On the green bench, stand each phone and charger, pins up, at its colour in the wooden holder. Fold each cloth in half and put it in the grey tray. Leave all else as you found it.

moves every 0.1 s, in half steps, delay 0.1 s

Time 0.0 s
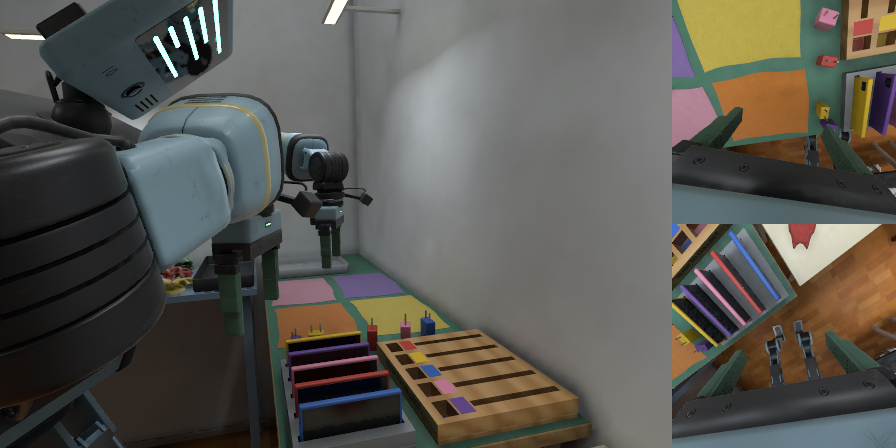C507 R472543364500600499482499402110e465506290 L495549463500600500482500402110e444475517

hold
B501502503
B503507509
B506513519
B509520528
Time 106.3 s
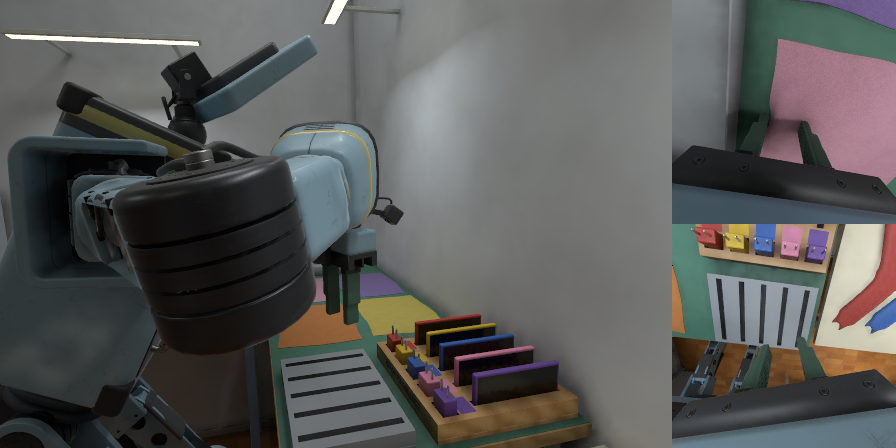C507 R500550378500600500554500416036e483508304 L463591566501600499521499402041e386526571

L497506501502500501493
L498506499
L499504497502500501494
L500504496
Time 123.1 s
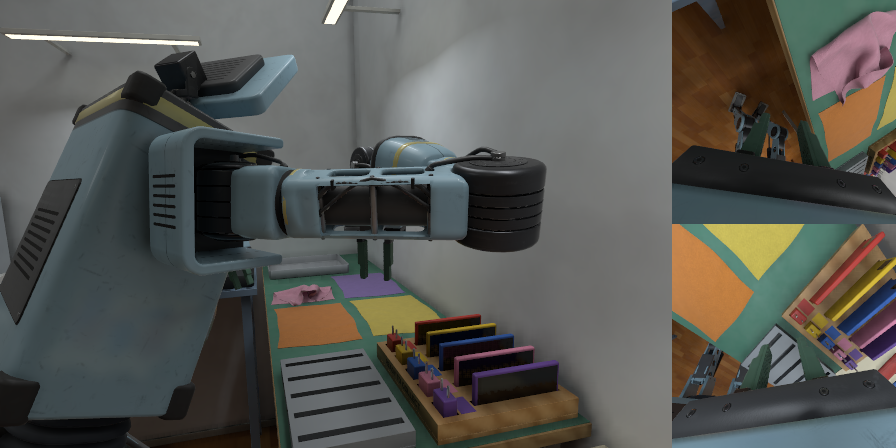C507 R517550426500600500592500460036e545508355 L429579517534591478584460463040e337547529

L573482438500522489500e584518524
L568478436504524491500e588510524
L563478436506524492500e591502523
L557476436508524492500e591492523
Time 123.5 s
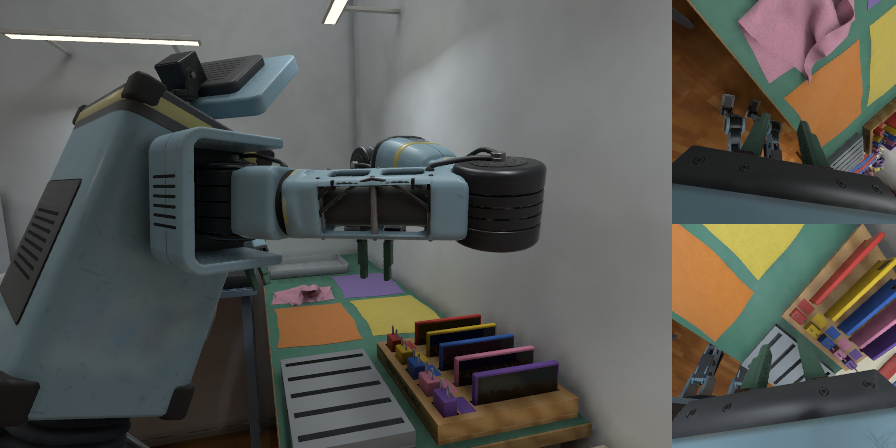C507 R517550426500600500592500460036e545508355 L446575502536589472572454448040e355551534

L549478439511526494500e590486520
L543480442513526495500e587478516
L538484444515524496500e585470516
L532486448516524498500e582466512
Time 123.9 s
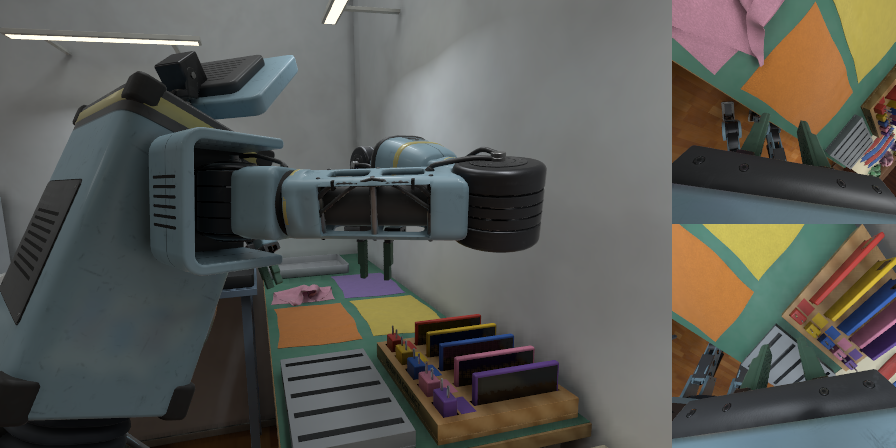C507 R518550426500600500592500460036e545508355 L457570489535590472559456432040e374548538

L525488454518524499500e577462510
L520490461519522497500e569458507
L515494465521520498500e566456505
L513494471521518498500e563454502
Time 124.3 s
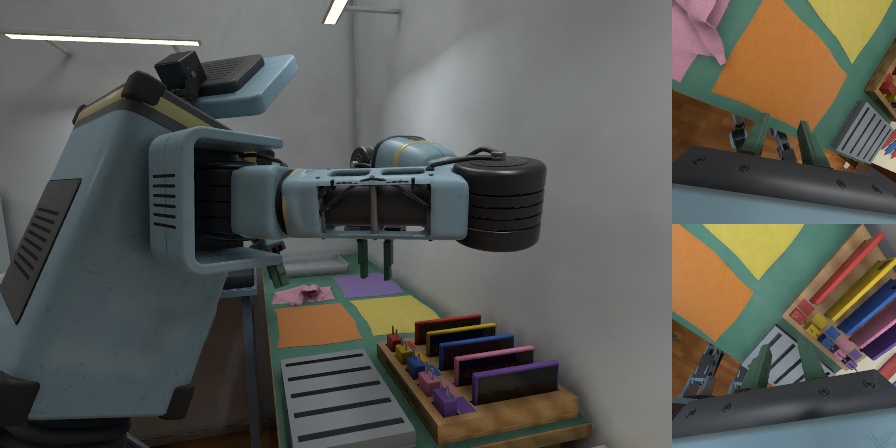C507 R518550426500600500592500460036e545508355 L463568479532592479545466418040e391540540

L511498476520516500500e555454500
L506500481520516500500e549456498
L504500486520514500500e545458496
L502502490518512499500e539460495
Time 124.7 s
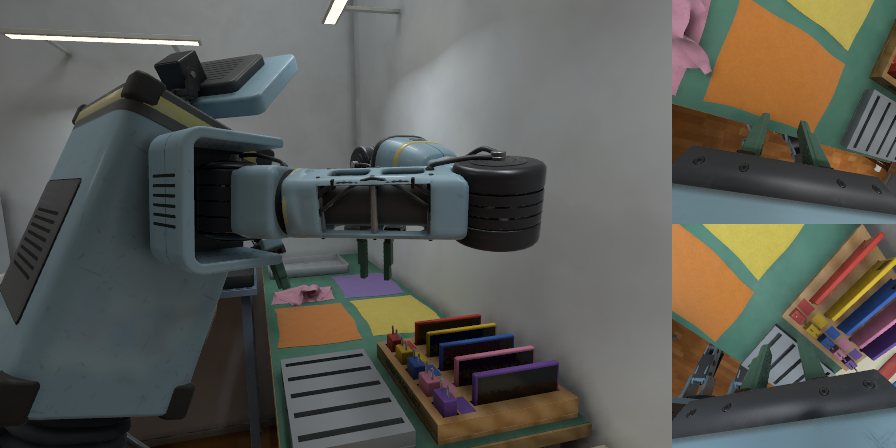C507 R518550426500600500592500460036e545507355 L465568474531594488535477409040e403531540

L503502493517510501500e536462494
L502502496515510500500e529464493
L501502498513508499500
L501502498513506501500e522474494
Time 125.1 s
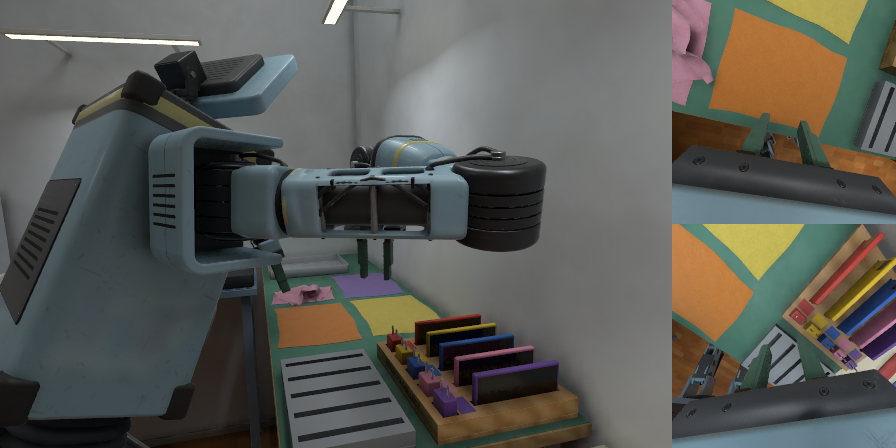C507 R518550426500600500592500460036e545507355 L466568472530595500526491404040e411522539

L502500501511506500500
L502500501509504500500e514476498
L500502500504502500500
L500500500502502501500
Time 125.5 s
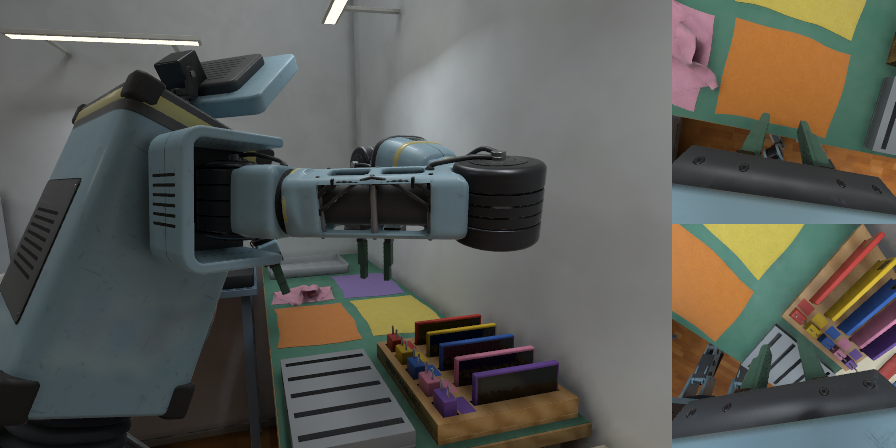C507 R517550426500600500592500460036e545508355 L466568472530595506522499403040e415518538

hold
hold
hold
R498504505500504500504 L500502500
R495506515500508500500
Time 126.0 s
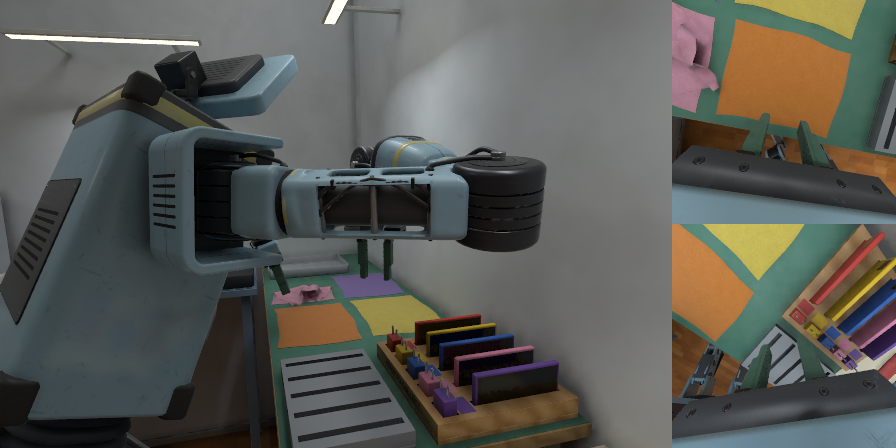C507 R517550426500600500592500460036e545508355 L466568472530595507521500402040e416517538

R493510525500512500500 L499504502
R489514535500518500500 L501504503
R487520544500522500500 L501506503
R484524552500526500500 L501506503
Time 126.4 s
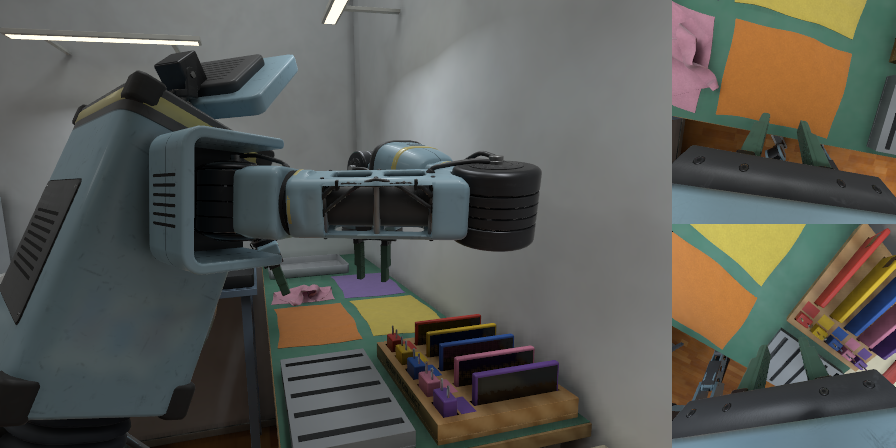C507 R516552431500600500588500452040e546509361 L466569472530595507522500402040e415517538

R482526560500532500500 L499508502
R479528567502536501500 L499508502
R478530569502536501500 L500508504
R479530567500536500500 L500508504
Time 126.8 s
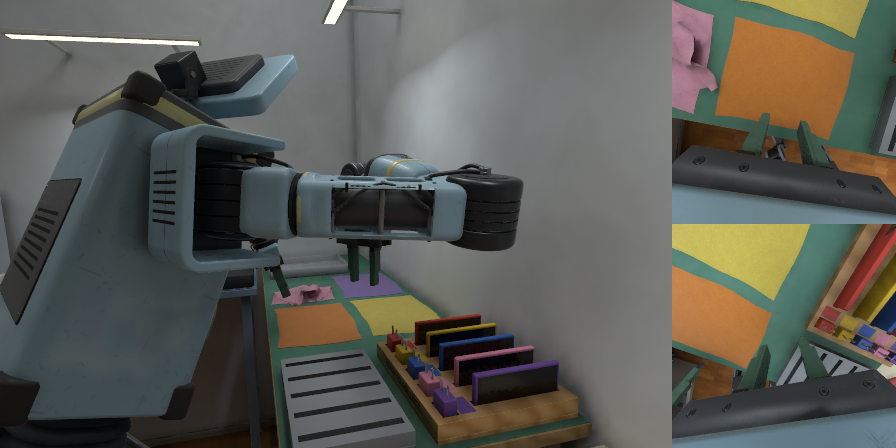C507 R512557444500600500575500433040e548512376 L466571472530595506522500402040e415518538

R479530567500536500500 L501510503
R479530567500534500500 L501510503
R478530569502536501500 L501510503
R478530569502536501500 L499510502
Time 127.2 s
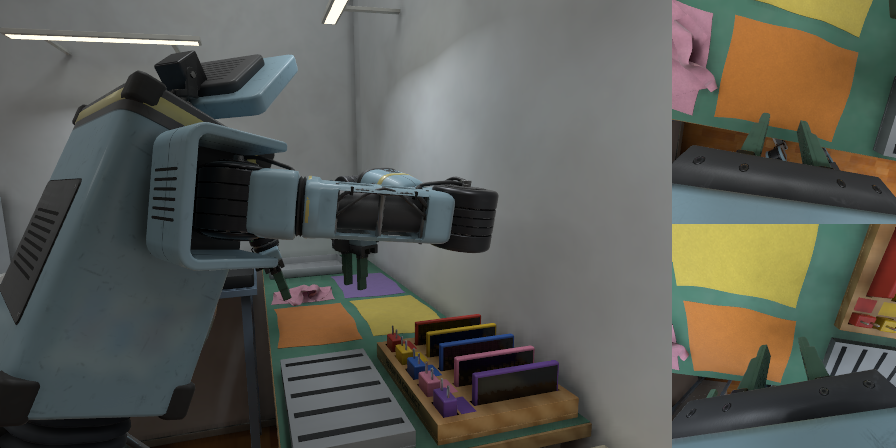C507 R508564458500600499555499416040e546517392 L466573473530595507522500402040e414519538

R480528565500534500500 L499510502
R481530562501532498500e479512558 L499510502
R484534550501528498500e482512545 L501514503
R488538536502520501500 L502520501
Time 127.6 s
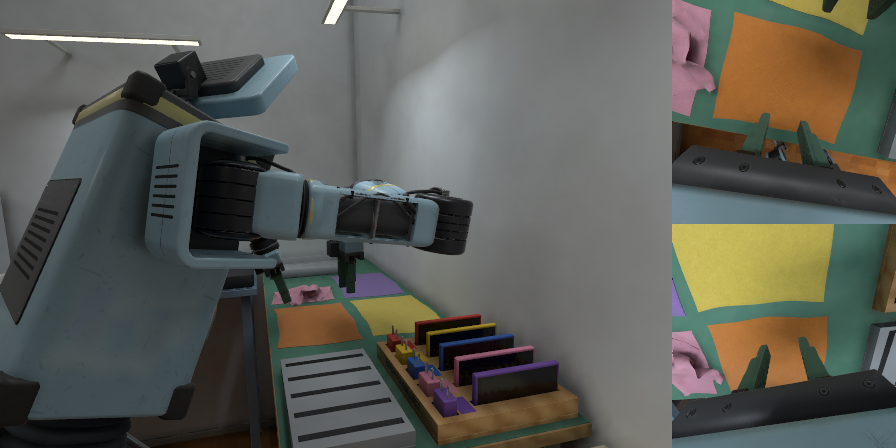C507 R504569471500600499534499406040e542521406 L466575474530595507522500402040e413521538

R492548523502510501500 L500530500
R495552515 L502538501
R496556509 L499544502e497518497
R496552505500500500500 L500540500e497516497
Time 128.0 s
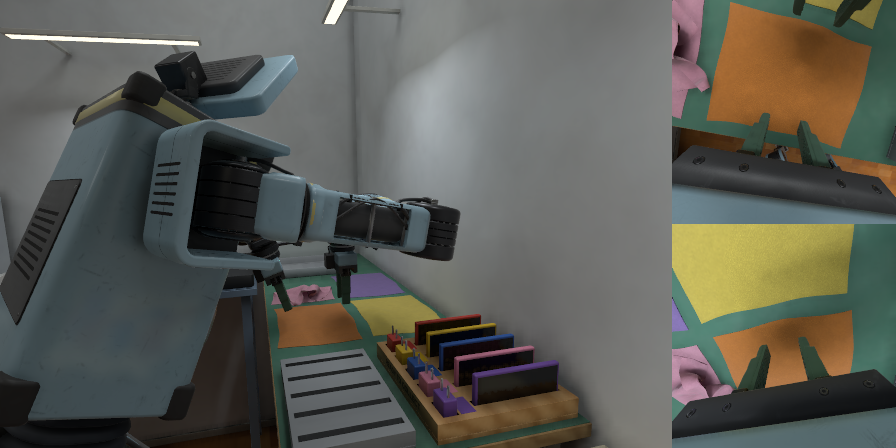C507 R502580478500600500522500402040e539525411 L466581474530595507522500402040e413525538

R497540503 L500530500
R499528502 L498524499
R499520502 L498518499
R500516500 L500514500
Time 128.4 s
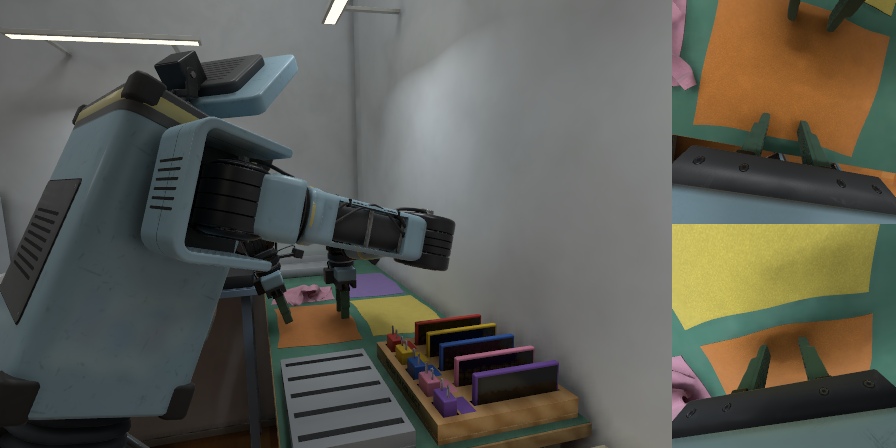C507 R501588479500600500522500402040e537530411 L466587474530595506522500402040e412528537

R500514500 L500512500
R500512500 L500512500
hold
R500506500500500500497
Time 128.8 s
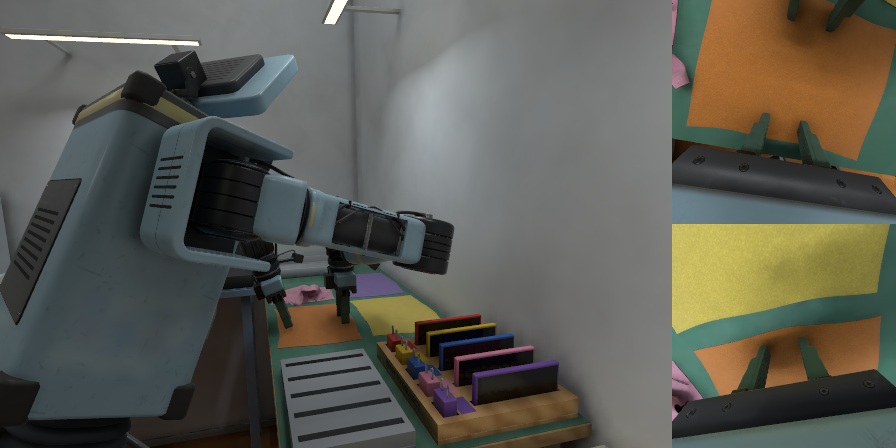C507 R501592479500600500522500402040e537531411 L466591474530595506522500402040e411530537

R500506500500500500496
hold
R500506500502500501503
hold
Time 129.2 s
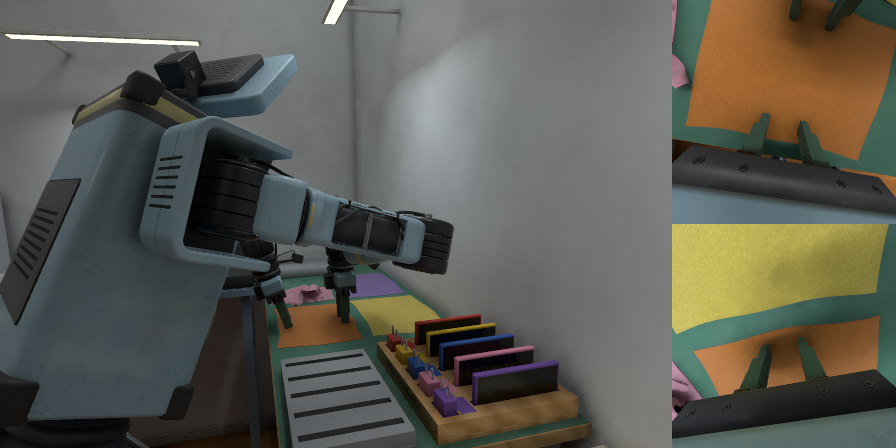C507 R501592479501600500522500402037e537531412 L466591474530595507522500402040e411530537

hold
R500506500499500502493 L500504500500500500494
hold
R500506500500500500500 L500504500
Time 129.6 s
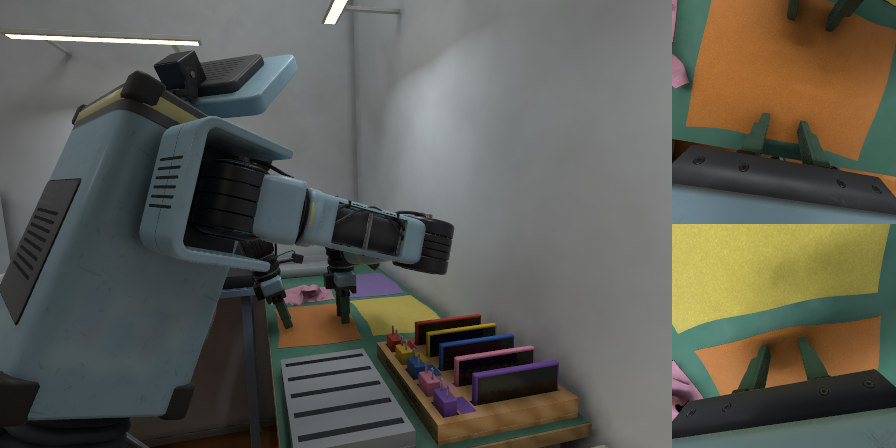C507 R501592479500600500522500402036e537531411 L466591474530595507522500402036e411530537

hold
hold
R500506500502500501495 L500504500499500502495
hold
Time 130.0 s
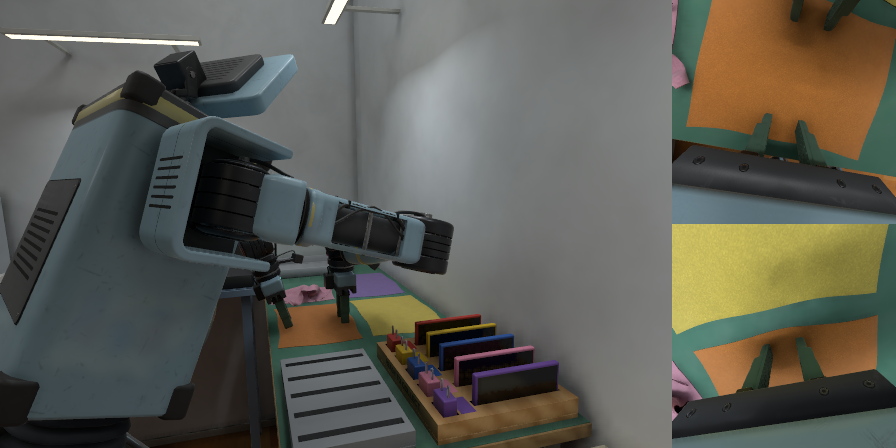C507 R502592479501600500522500402033e537531412 L466591474531595507522500402034e411530537

hold
R499506502499500502495 L500504500500500500494
hold
hold
